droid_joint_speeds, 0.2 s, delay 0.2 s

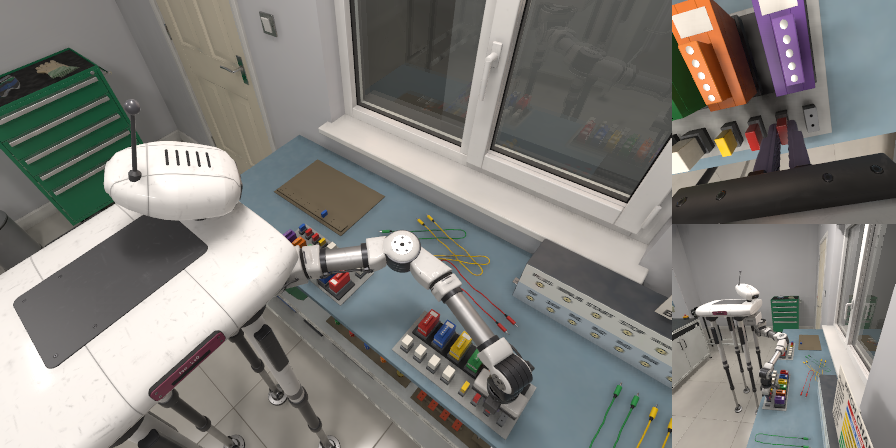R joints 38 95 104 73 81 78 -108, 423 -595 42, 0 -1 -100, -1 -100 1, 11. Torso joints 597. Base. Camera 6 -587 1127, 43 51 -75, 67 -73 -10

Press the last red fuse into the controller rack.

[0.00, 0.00, 0.00, 0.01, 0.00, 0.00, 0.00, 0.77, 0.000, 0.000, 0.000, 0.00]
